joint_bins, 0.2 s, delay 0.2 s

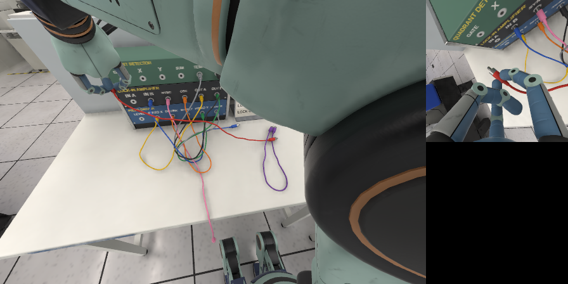R joints -55 10 61 -27 70 -152, 466 400 1106, 51 24 -83, -74 -36 -56, 18, tips 0 28 100, 12 7 145, -8 5 144. Torso joints 36. Base. Head -9 49. Camera 97 199 1276, 65 -10 -75, -15 -99 0

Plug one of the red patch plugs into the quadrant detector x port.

135 130 130 115 137 162 6 128 128 128 128 128 128 128 128 128 128 128 128 128 128 128
